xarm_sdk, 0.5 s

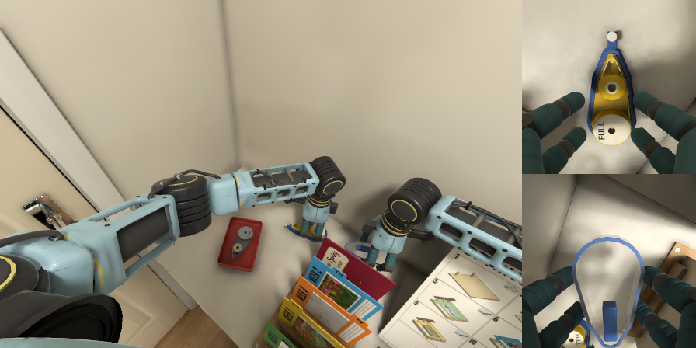R 466 -136 85, 0 1 -100, -99 -11 0, 53, tips 19 -35 130, 19 34 131, -19 29 131, -19 -28 131. L 509 23 42, 0 0 -100, 99 13 0, 41, tips 19 29 131, 19 -29 131, -19 -29 131, -19 29 131. Base. Camera 128 27 676, 61 24 -75, 36 -93 0
right.set_servo_cartesian([466.3, -136.4, 85.2, 179.9, 0.3, -83.6])
right.set_gripper_position(401)
right.move_thumb(18.6, -34.9, 130.4)
right.move_index(18.6, 34.0, 131.1)
right.move_middle(-18.6, 28.9, 131.0)
right.move_ring(-18.6, -28.2, 130.8)
left.set_servo_cartesian([508.7, 22.8, 41.8, 179.8, 0.1, 97.6])
left.set_gripper_position(315)
left.move_thumb(18.9, 28.6, 131.1)
left.move_index(18.6, -29.0, 130.7)
left.move_middle(-18.6, -29.1, 130.8)
left.move_ring(-18.6, 29.1, 130.5)
base.move(0.0, 0.0, 0.0)

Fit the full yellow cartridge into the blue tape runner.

right.set_servo_cartesian([466.2, -136.5, 85.4, 179.9, 0.3, -83.6])
right.set_gripper_position(290)
right.move_thumb(18.6, -11.8, 125.4)
right.move_index(18.6, -1.9, 117.6)
right.move_middle(-18.6, -5.0, 117.2)
right.move_ring(-18.6, 7.8, 114.9)
left.set_servo_cartesian([483.0, 20.3, 36.0, 180.2, -0.2, 98.6])
left.set_gripper_position(313)
left.move_thumb(18.9, 29.0, 130.6)
left.move_index(18.6, -29.6, 130.6)
left.move_middle(-18.6, -28.8, 130.8)
left.move_ring(-18.6, 28.8, 130.5)
base.move(0.2, 0.0, 0.0)
